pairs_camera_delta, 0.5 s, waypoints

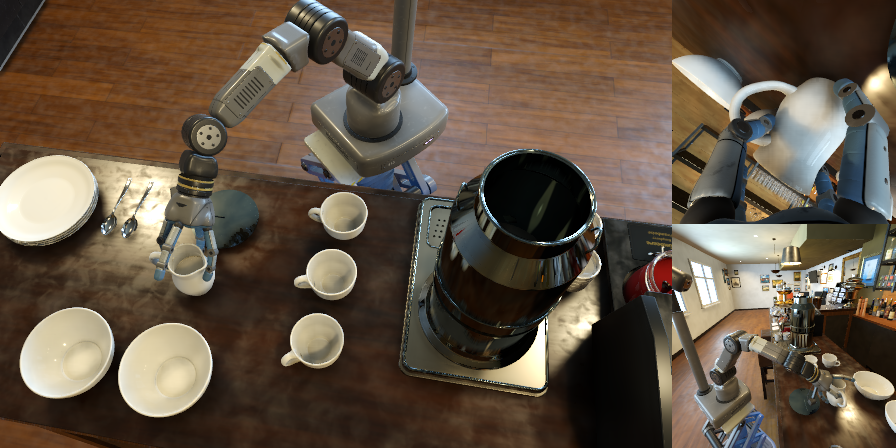R -269 70 966, -22 96 18, 95 25 -17, 56, tips 0 -20 126, 69 0 123, 0 49 128, -72 0 123. Camera 938, -4 -49 -87

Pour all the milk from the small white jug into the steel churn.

position x=+1 y=-2 z=-4 rotation rx=+0.1 ry=+0.0 rz=+0.0 grip=-15 thumb thumb_x=+0 thumb_y=+22 thumb_z=-12 index index_x=+0 index_y=+0 index_z=+0 middle middle_x=+0 middle_y=-17 middle_z=-1
